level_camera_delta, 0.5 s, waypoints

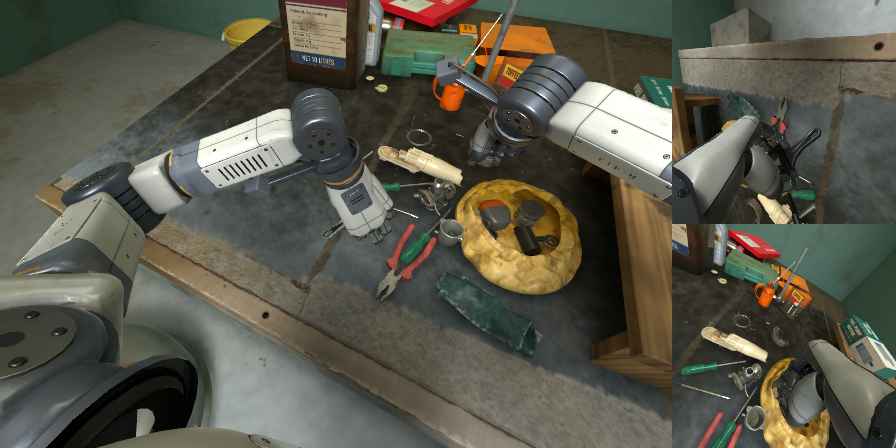R 237 365 408, -9 99 10, 57 -4 82, 0, tips 21 44 80, 17 48 124, 6 44 75, -10 40 66, -22 39 59. L 31 425 343, 6 78 63, -50 -52 69, 43, tips 15 -20 124, 21 -71 126, 4 -85 125, -13 -84 121, -27 -74 109. Camera 557, 0 80 60, 100 0 0

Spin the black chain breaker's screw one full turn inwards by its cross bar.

R505573540525513516500t500500500i499500500m500500500r500500501l500500500 L375534535455489489486t502464487i499524493m500512498r500505500l500500500
